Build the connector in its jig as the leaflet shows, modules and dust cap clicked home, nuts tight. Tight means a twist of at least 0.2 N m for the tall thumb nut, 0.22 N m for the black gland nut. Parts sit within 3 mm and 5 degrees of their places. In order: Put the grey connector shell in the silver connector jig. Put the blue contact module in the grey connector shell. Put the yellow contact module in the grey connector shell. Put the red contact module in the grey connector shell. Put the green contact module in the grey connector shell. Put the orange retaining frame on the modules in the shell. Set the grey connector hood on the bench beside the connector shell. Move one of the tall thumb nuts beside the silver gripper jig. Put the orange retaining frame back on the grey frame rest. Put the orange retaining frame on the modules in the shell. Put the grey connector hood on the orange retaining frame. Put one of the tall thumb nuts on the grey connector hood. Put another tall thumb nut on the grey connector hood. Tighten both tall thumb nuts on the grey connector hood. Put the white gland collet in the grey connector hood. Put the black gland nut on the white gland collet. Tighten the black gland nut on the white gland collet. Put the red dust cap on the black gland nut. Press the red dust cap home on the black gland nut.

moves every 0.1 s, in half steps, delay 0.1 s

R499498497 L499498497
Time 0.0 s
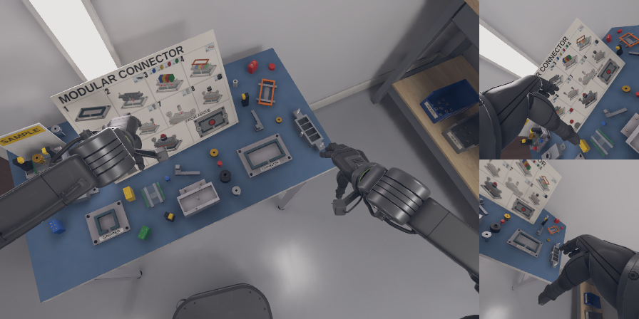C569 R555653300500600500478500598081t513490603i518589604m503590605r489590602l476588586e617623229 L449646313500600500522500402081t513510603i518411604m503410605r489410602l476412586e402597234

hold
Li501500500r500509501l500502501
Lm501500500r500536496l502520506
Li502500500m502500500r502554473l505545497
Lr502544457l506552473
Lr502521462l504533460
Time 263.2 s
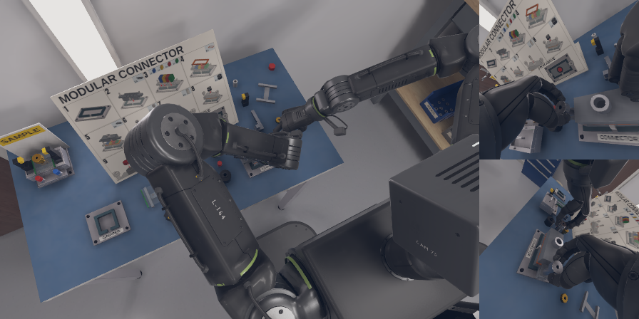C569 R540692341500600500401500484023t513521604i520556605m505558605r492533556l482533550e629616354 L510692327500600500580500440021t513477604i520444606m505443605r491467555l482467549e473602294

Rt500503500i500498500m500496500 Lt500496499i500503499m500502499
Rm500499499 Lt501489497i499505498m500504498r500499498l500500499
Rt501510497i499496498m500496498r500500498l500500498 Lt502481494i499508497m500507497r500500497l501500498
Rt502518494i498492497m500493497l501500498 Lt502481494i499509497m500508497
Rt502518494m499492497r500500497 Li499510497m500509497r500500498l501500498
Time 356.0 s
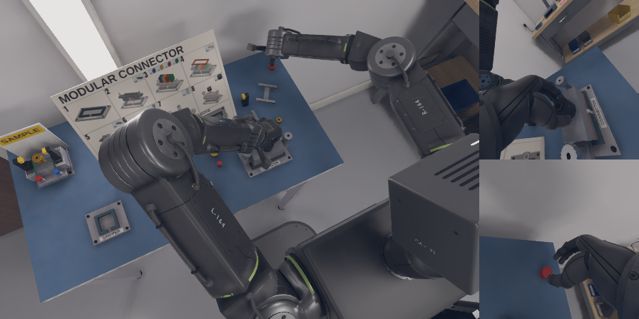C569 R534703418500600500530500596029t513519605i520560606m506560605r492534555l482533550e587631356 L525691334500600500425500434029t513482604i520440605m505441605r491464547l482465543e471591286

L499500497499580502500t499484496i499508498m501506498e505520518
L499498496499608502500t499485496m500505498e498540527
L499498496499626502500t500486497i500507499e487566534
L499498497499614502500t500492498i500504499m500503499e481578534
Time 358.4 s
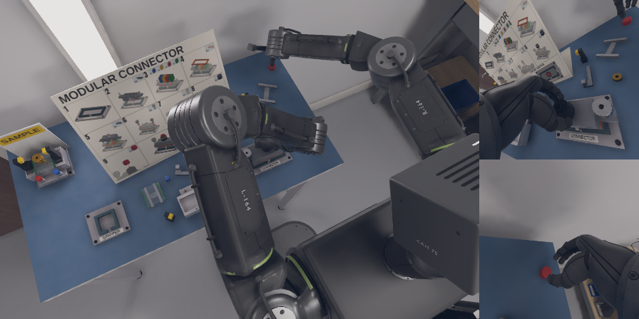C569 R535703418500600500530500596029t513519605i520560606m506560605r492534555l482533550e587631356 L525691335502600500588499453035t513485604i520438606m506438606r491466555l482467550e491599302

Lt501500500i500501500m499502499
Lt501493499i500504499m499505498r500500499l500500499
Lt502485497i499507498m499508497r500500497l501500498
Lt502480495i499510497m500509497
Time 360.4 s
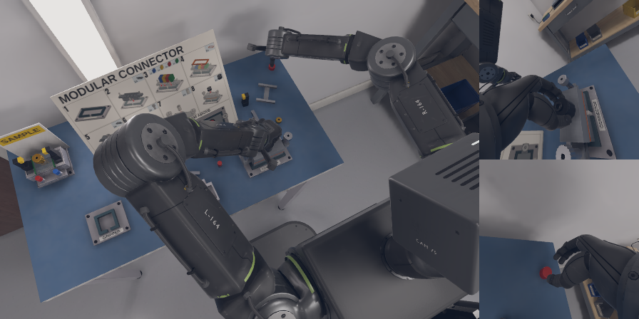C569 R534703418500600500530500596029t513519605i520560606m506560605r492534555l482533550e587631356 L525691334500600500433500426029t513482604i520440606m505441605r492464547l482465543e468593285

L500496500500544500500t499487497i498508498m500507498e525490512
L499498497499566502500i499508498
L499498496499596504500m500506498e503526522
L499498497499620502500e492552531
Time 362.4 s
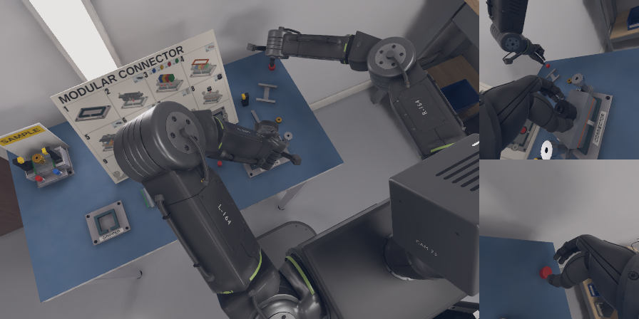C569 R534703418500600500530500596029t513519605i520560606m506560605r492534555l482533550e587631356 L525691335502600501493501400042t513488604i520434605m505434605r492467554l481467547e474594290

L499500491497368501500e576524558
L502500494499366502500t500499500i500502500m500501500e619482554
L505498497499366502500t500495500i500506500m500505500
L505498497499366502500m500505500e602492535
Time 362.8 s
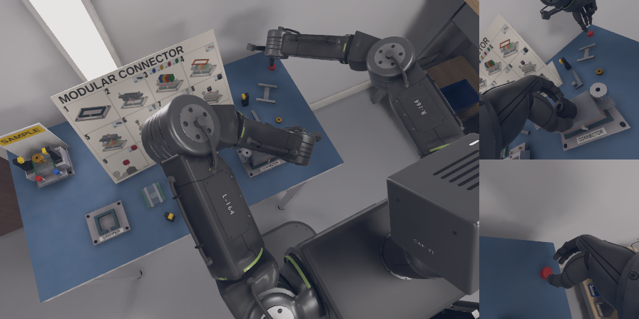C569 R534703418500600500530500596029t513519605i520560606m506560605r492534555l482533550e587631356 L524691334501600500565499424041t513487604i520434605m505434605r491466555l482467550e483600299

L503498497499396502500t500495500i500505500m500505500e575496522
L501498496499440502500t501498500i499501500m500501500
L501498498t501492499i499503499m500503499r500500499l500500499
L501498498t501485497i499507498m500506498r500500497l500500498
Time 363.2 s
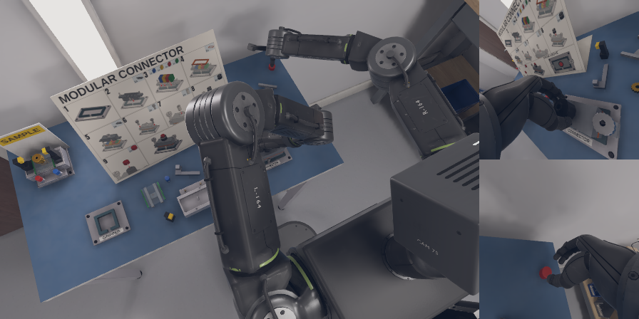C569 R535703418500600500530500596029t513519605i520560606m506560605r492534555l482533550e587631356 L525691334500600500597500477032t512485605i520440606m505439605r491466555l482467550e496599303

Lt501487497i499506498m500504498
Lt502486497i499508498m500506498l501500498
L499498497502506501500r500500498l501499498
L499498497500522500500i499508499r500500498e482506498
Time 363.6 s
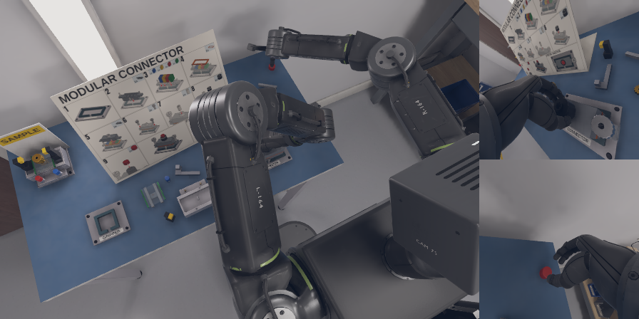C569 R534703418500600500530500596029t513519605i520560606m506560605r492534555l482533550e587631356 L525691334500600500598500479030t512483604i520441605m505440605r491466553l482467548e497599303

L499498497500540500500r500500498l500500498e466510495
L499500497500548500500t501486497r500500498l500500498e458514495
L499502497501550498500
L501502498501548498500t500486497m500505499r500499498l500500498
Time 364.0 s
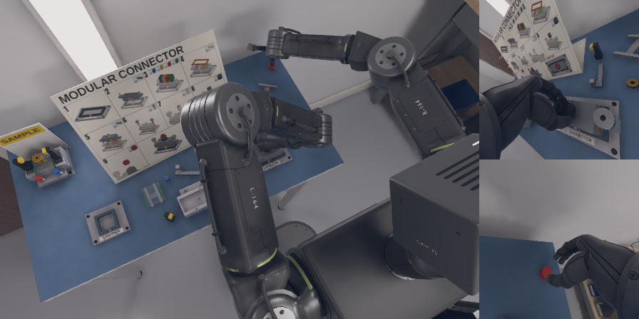C569 R534703418500600500530500596029t513519605i520560606m506560605r492534555l482533550e587631356 L525691334500600500593500462029t513483604i520441605m505441605r491466550l482466545e493600303

L501502498500548500500t500484497r500499498l500499498e483488488
L501502498500546500500t500482496i499509498m500506498
L499502497500546500500t500481495i499510498m500508498r500499499
L499502497500546500500t500481495r500499499
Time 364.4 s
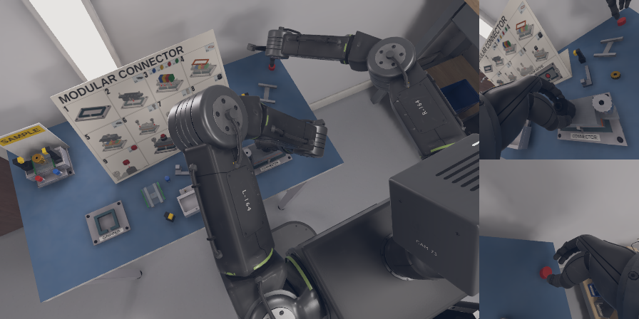C569 R534703418500600500530500596029t513519605i520560606m506560605r492534555l482533550e587631356 L525691334500600500578500438029t513482604i520441605m505441605r492466548l482465543e489599301

L499502497500548500500i499510497
L499502497500548500500t499481495r500499499e461504485
L501502498500548500500e451516484
L501502498500548500500e440526483
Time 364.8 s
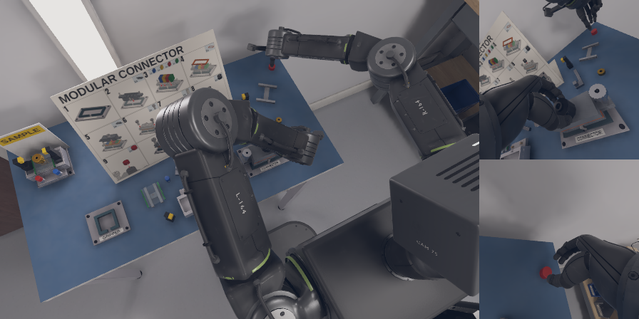C569 R534703418500600500530500596029t513519605i520560606m506560605r492534555l482533550e587631356 L525691334500600500558500419028t514482604i520441605m505442605r492465547l482465543e485597298

L499500497500542500500e443528481
L499500497501528498500
Lt496481495
hold
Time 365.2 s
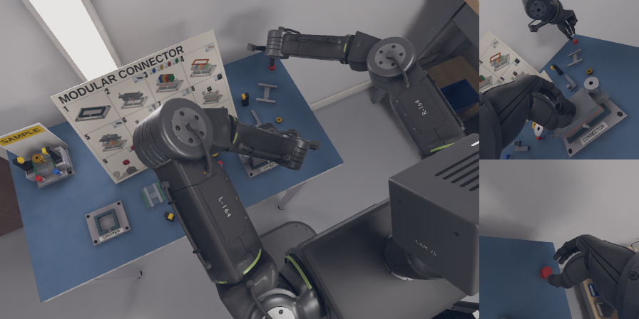C569 R534703418500600500530500596029t513519605i520560606m506560605r492534555l482533550e587631356 L524691334500600500537500407028t516482604i520441605m504442605r492464547l482465543e476601295

L501502498500502500500
Lt494481495
Lt495483496i499509498m501506498
L501500498500494500500t497492498i500504499m500503499
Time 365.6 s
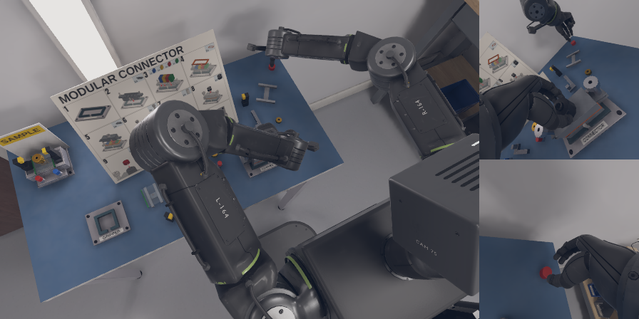C569 R534703418500600500530500596029t513519605i520560606m506560605r492534555l482533550e587631356 L524691334500600500535500406028t515482604i520441605m504442605r492464547l482465543e475601295

L501498498500482500500t501500500i500499500m500499500
L503498499500452500500t500501500
L503498499500418500500t500502500i500498500m500498500e571490534
L503498499500392500500t500502500i500498500m500498500e597482538
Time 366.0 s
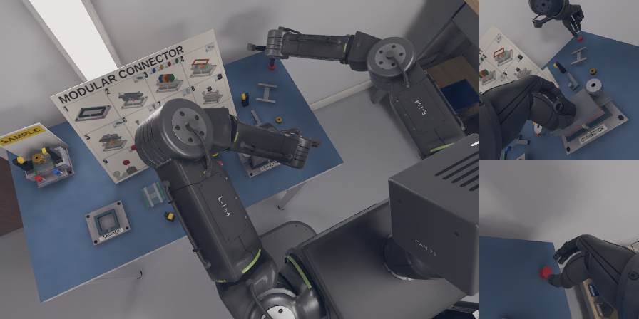C569 R534703418500600500530500596029t513519605i520560606m506560605r492534555l482533550e587631356 L524691334500600500550500414032t516484605i520439605m504440605r492464547l482465543e477602296

L501498498501382503500t500503500i500496500m500496500e596488535
L503496499501404503500t499503500i500496500m500495500r500500503l500501503e572496525
Lt498502500m501496500r500501503
L501498498500476500500m501497500r500502506l500502505
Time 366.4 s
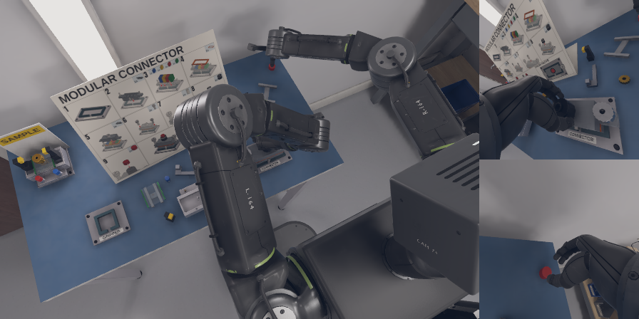C569 R535703418500600500530500596029t513519605i520560606m506560605r492534555l482533550e587631356 L525691334500600500591500458040t515488605i520435605m504436605r492464548l482466544e491600302

L499500496500494500500t498498500i500501500m501501500r500502506l501501505
Lt499494500i500505500m500505500r500501505
hold
Lt500495500i500505500m500505500l500500501
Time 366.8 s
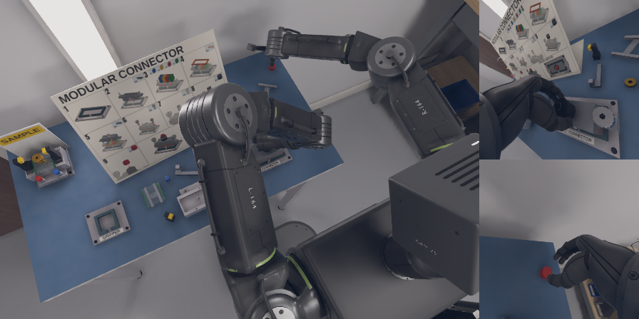C569 R534703418500600500530500596029t513519605i520560606m506560605r492534555l482533550e587631356 L525691334500600500593500463035t513485605i520437605m505438605r492466555l482467549e493600303

Lt500499500i499500500m501500500
L499498497t500492498i499503499m500503499r500500499l500500499
Lt501484497i499507499m500506498r500500497l500500498
Lt501480495i499509498m499509497l501500498
Ll501500498
L498500499500510500500t502480495i499510498m500510498r500500498l501500498
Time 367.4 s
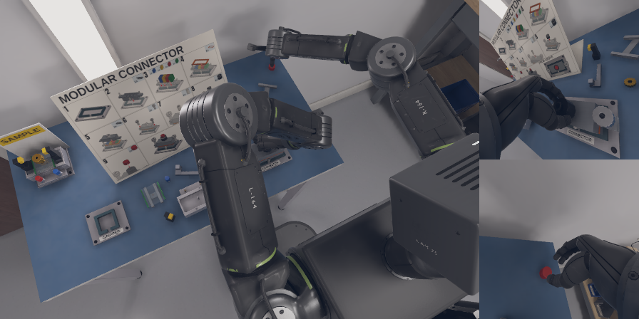C569 R534703418500600500530500596029t513519605i520560606m506560605r492534555l482533550e587631356 L525691334500600500593500463030t513482604i520440605m505440605r492466553l482467548e493600303

L498500499500526500500r500500498e478508497
L499502497500538500500r500500498l500500498
L499502497500546500500m500508497r500500498l500500498e476496490
L501502498500548500500e485484487
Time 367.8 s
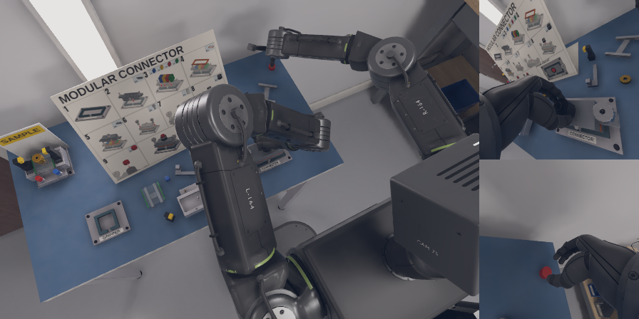C569 R534703418500600500530500596029t513519605i520560606m506560605r492534555l482533550e587631356 L525691334500600500588500452029t515482605i520441605m505441605r492467551l483467546e491600302

L501502498500548500500t497480494r500499498l500499498
L501502498500548500500
L500502500500548500500t494480495
L500502500500548500500e463502486
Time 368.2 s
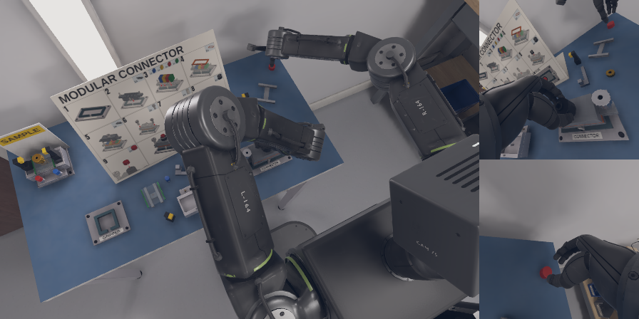C569 R534703418500600500530500596029t513519605i520560606m506560605r492534555l482533550e587631356 L524691334500600500572500430028t518481604i520441605m504442605r492466549l482466544e488598300

L500502500500548500500t492481495r499499499l500499499e454512485
L501502498500548500500e444524484
L499500497501548498500t490481494e439528480
L497500495501538498500
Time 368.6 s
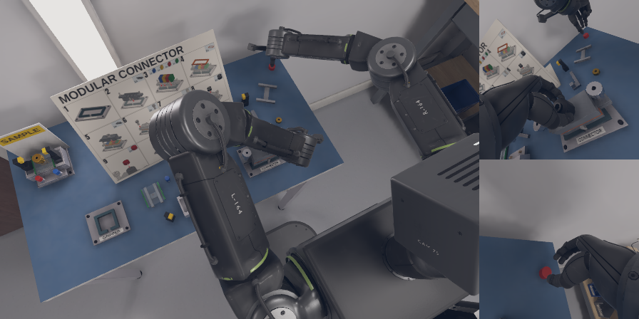C569 R535703418500600500530500596029t513519605i520560606m506560605r492534555l482533550e587631356 L525691335500600500550500413027t518481604i520441605m505442605r491465548l482465543e482599298

hold
L495502496502510501500t488482494i500507498m501509497r500499499
L497502497
hold
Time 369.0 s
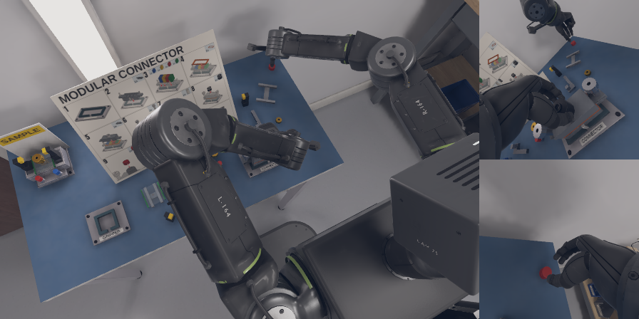C569 R535703418500600500530500596029t513519605i520560606m506560605r492534555l482533550e587631356 L525691334500600500536500407026t519480604i520442605m504441605r491465547l482465543e476601296

L495500496500502500500
hold
hold
L495500496500490500500t495489497i499504499m501506498
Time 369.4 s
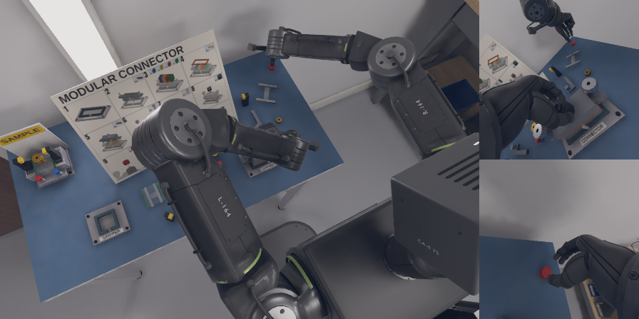C569 R535703418500600500530500596029t513519605i520560606m506560605r492534555l482533550e587631356 L525691334500600500535500406026t519480604i521443605m504441605r491464547l482465543e476601295

L495498496500474500500t498497500i500501500m500501500
L497498495500442500500t500501500i500499500m500499500e541500524
L497498495500410500500t499501500i500499500m500498500e580482532
L499498496500388500500t499501500i500498500m500498500e589490537
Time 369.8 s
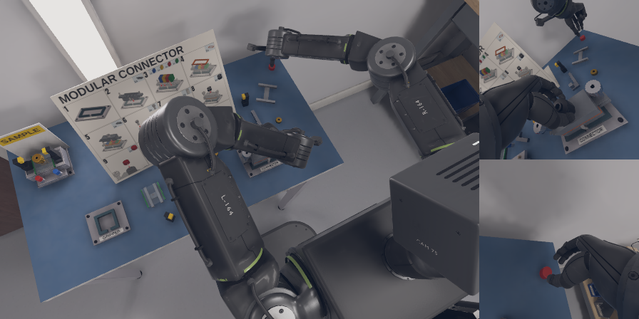C569 R534703418500600500530500596029t513519605i520560606m506560605r492534555l482533550e587631356 L525691334501600500554500416030t520482604i521441605m504440605r491464547l482465543e478601297

L501498496499384502500t499501500i500498500m500497500e584500534
L503498497499416502500t498504500i499494500m500496500r500500501l500500501
Lt496504500i499494500m500496500r500503503l501502502
Lt495503500i499496500m501497500r500502505l500502504
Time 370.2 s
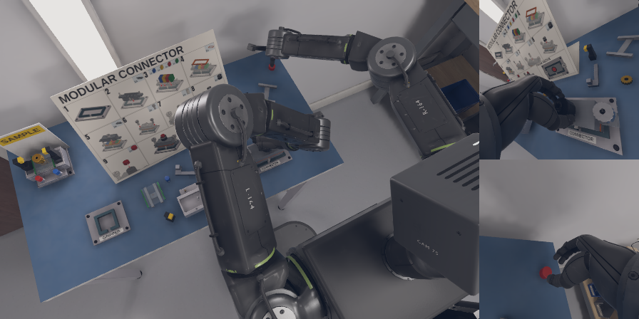C569 R534703418500600500530500596029t513519605i520560606m506560605r492534555l482533550e587631356 L525691334500600500592500460037t518486605i521436605m504436605r491464547l482465543e491600302

L499498497t495496500i499504500m501503500r500501508l500502507
Lt497494500m501505500r500500506
Li500505500
Lt499500500i500505500m500505500
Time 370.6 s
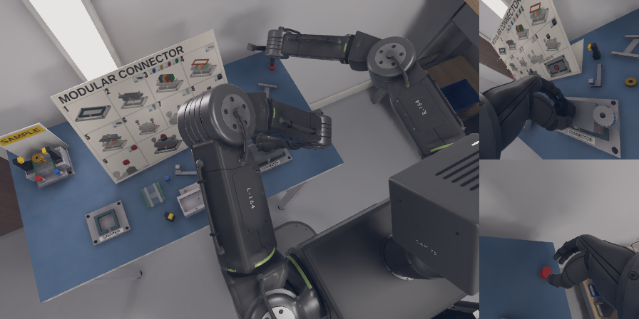C569 R534703418500600500530500596029t513519605i520560606m506560605r492534555l482533550e587631356 L525691334500600500593500463033t513484605i520438605m505438605r491466555l482468550e493601303

Lt500496499i500501500m500501500l501500500
Lt501488498i499504499m500504499r500500498l501499498
Lt502480495i499507498m500507497
Lt502480495i499508498r500500497l501500498
L499498497500502500500t502480495i499509498m499509497l500500498
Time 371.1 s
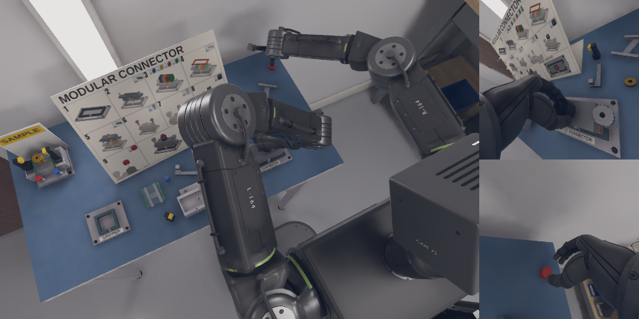C569 R534703418500600500530500596029t513519605i520560606m506560605r492534555l482533550e587631356 L525691334500600500593500463030t513482604i520440605m506440605r492466554l482467549e493601303

L499500497500514500500r500500498
L499502497500530500500t500486497i500506499m500506499r500500498l500500498e478504495
L499502497500542500500r500500498
L499502497501546498500t499485497i500507499r500500498l501499498e483488488
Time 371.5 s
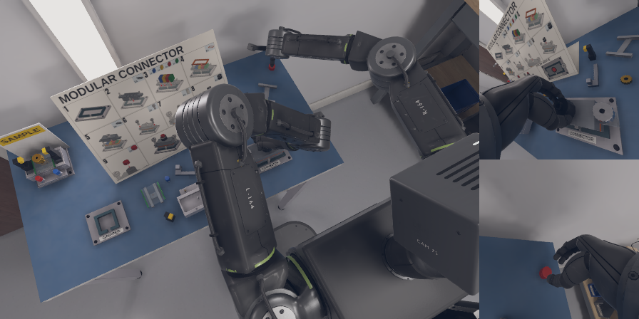C569 R534703418500600500530500596029t513519605i520560606m506560605r492534555l482533550e587631356 L525691334500600500588500453029t514482604i520440605m505440605r492466551l482467546e492600303

L499502497501546498500t499483496i499509498m500507498r500500498
L501502498500548500500t498481495i499510498r500500498l500500498
L501502498500548500500t497480495m500507498r500499498l500500498
L501500498500548500500
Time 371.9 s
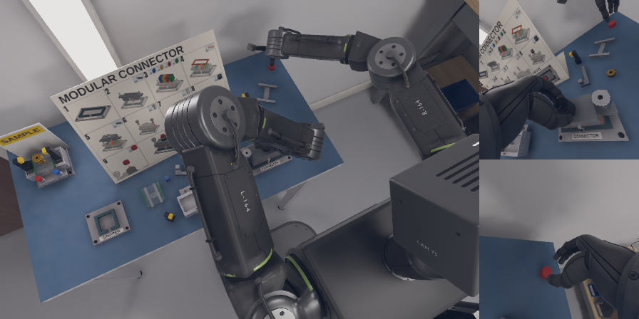C569 R534703418500600500530500596029t513519605i520560606m506560605r492534555l482533550e587631356 L524691334500600500573500431028t517481604i520440605m504441605r492466549l482466544e489598300

L501500498500548500500t495481495r500499499l500499499e463502484
L500500500500548500500t493482495r500499499e452514484
L502500501500548500500t491482495e442524483
L501500498500546500500e439528480
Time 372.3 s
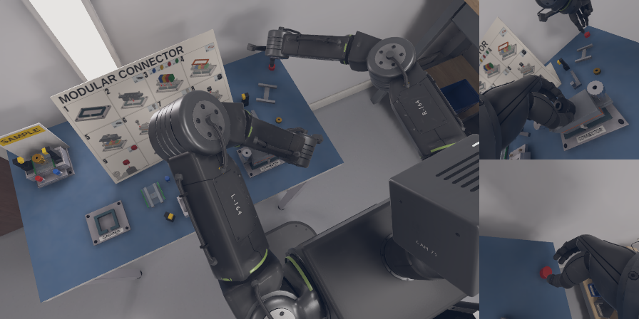C569 R534703418500600500530500596029t513519605i520560606m506560605r492534555l482533550e587631356 L525691334500600500551500414027t519481604i520440605m504441605r492465548l482465543e483598298

L497500497503534499500t489482494r500499499
hold
hold
L497502497500502500500t487482494m501509497
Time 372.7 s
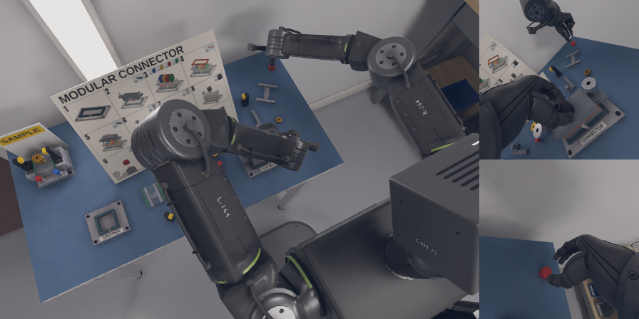C569 R535703418500600500530500596029t513519605i520560606m506560605r492534555l482533550e587631356 L525691334500600500535500406026t519480604i520442605m504441605r492464547l482465543e476601295

hold
hold
R499508496 Lt494491498i500504499m501505498
R499518496 Lt501500500i500500501m500501500
R497526495 Lt500501500i500499500m500499500
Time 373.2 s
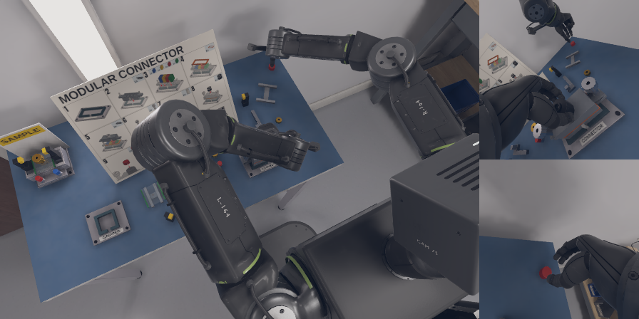C569 R535704418500600500530500596029t513519605i520560606m506560605r492534555l482533550e587631356 L525691334500600500535500406027t519480604i520441605m504440605r492464547l482465543e475601295

R497528495 Lt499502500i500498500m500498500
R500526494 Lt498502500i500498499m500497500
R501520496t500505500i500496500m500497500 Lt498502500i500497500m500497500
R501514496t500507500i500494500m500495500 Lt495505500i499495500m500496500r500500502l500500502
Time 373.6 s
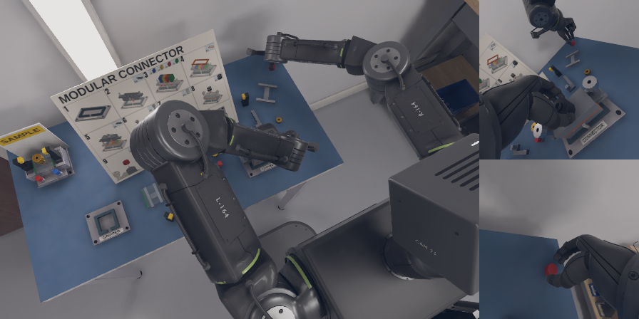C569 R534708418500600500529500596029t513519605i520560606m506560605r492534555l482533550e586634356 L525692334500600500535500406032t521483604i521439605m504438605r492464547l482465543e475602295

Rt500507500i500494500m500495500 L499494497t493505500m501497500r500501503l500501503
R501504496t500507500i500494500m500495500 L501472498r500502506l501502503
Rt500502499i500499499 L499450497i500498500m501498500l500501504
Rt501508498i499496499m500497499 L483440494t499502500i500498500m500497500r500500503
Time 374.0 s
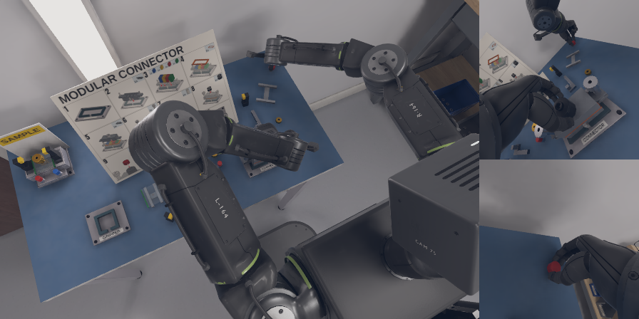C569 R534710418500600500530500596018t512524605i520555606m506555606r492534555l482533550e585635355 L524691334500600500535500406041t514488604i520434605m505435605r492465550l482466546e475601295

Rt501513496i499493498m499495498r500500498l500500498 L463446490t499501500r500500503l500500503
Rt502518494i498491498m499493497l501500498 L431464486r500500502e443476437
R501496498r500500498 L405478482e429484422
R501480498i498491497m500493497r500500498l501500498 L387490478r500500501e410510409
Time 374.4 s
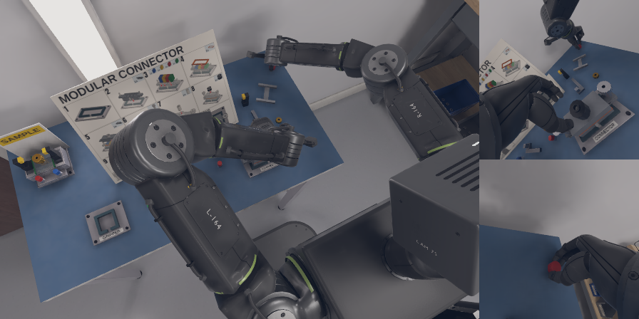C569 R534711417500600500530500596016t513525605i520554606m505554605r492534554l482533549e585635355 L519682333500600500535500406045t513489604i520432605m505432605r492466555l482467549e469595287

R501458498500498500500t501516495r500500498 L382496476l500500501e393544396
R501426498498492499500i499490497r500500498l500500498 L380498475e388572386
R501402498496486501500 L382500476e397588378
R500386494493476502500r500500498l500500498 L388500476e420580383
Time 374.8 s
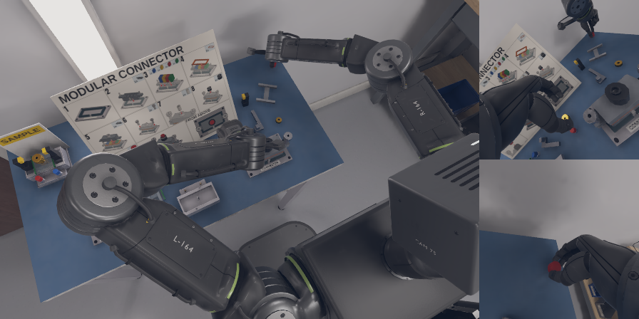C569 R534705418500600500528500596016t513526605i520554606m505555605r492534552l483533547e587632356 L499680330501600500534500406045t513489604i520432605m505432605r492466555l482467550e452600270

R501386485491470501500 L398502477e442570393
R498398461489466503500 L413502482e462556412
R496420436489464501500m500492497r500501498l500501498 L427504485
R492450409487462500500e549452497 L445508488
